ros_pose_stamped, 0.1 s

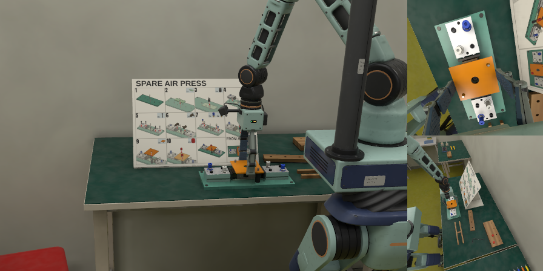R 311 265 58, 0 1 -100, 100 0 0, 95. Base. Camera -1107 630 649, 93 -15 -33, -15 -99 3
pose: {position: {x: 0.3107, y: 0.2646, z: 0.0579}, orientation: {x: -0.708, y: -0.707, z: -0.004, w: 0.002}}
gripper: {position: 0.0951}
base: {forward: 0.0000, left: 0.0000, turn_left: 0.000}

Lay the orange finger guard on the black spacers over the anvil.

pose: {position: {x: 0.3107, y: 0.2646, z: 0.0577}, orientation: {x: -0.708, y: -0.707, z: -0.004, w: 0.002}}
gripper: {position: 0.1104}
base: {forward: 0.0000, left: -0.0001, turn_left: 0.000}
